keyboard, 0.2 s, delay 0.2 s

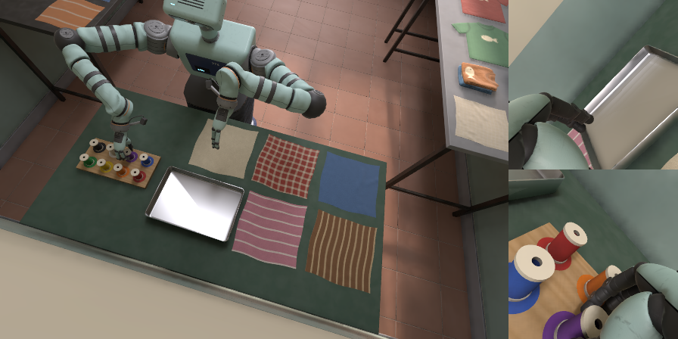R -445 924 480, 1 100 -1, -27 -1 -96, 24, tips 13 20 105, 18 56 105, 3 57 105. L -64 741 473, 0 100 0, 26 0 97, 81, tips 13 10 103, 18 -89 104, 3 -89 105. Base. Camera 1754, 7 91 42, 100 -8 0

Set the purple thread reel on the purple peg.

R> z5 thumb 0 -2 0 index 0 3 0 middle 0 3 0
